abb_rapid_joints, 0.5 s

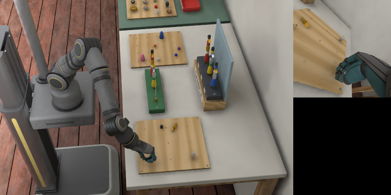R joints 22 34 -45 99 72 45 -84, 391 -378 33, 0 0 -100, 94 -34 0, 6, tips 12 31 104, 20 50 105, 5 50 105. Torso joints 491. Base. Camera 360 -1191 1286, 3 67 -74, 100 -8 -3
MoveAbsJ [21.8,33.9,-44.6,98.8,71.7,45.4,-84.4], vmax, fine, tool0;
g_MoveTo 6.2;
Set_thumb [12.1,31.2,104.3];
Set_index [20.1,49.8,105.4];
Set_middle [4.9,50.4,104.6];
Set_torso [491.5];
Set_base [0.0,0.0,0.0];

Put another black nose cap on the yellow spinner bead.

MoveAbsJ [-2.2,10.1,-52.7,110.3,46.0,39.7,-63.9], vmax, fine, tool0;
g_MoveTo 0.0;
Set_thumb [12.6,34.7,103.3];
Set_index [19.7,47.6,104.7];
Set_middle [4.9,49.6,104.3];
Set_base [-0.1,-0.1,0.0];
